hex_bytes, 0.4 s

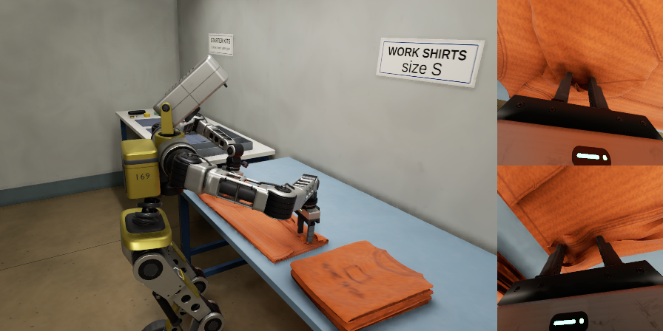R 226 703 1187, 0 100 0, -35 0 94, 60. L -75 697 1528, -12 99 -7, 58 1 -82, 30. Base. Camera 724, 1 34 94, 100 -2 0

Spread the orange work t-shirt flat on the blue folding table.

8CA7C980D80D80180073F6F67C183080A79D7FFB98800800800
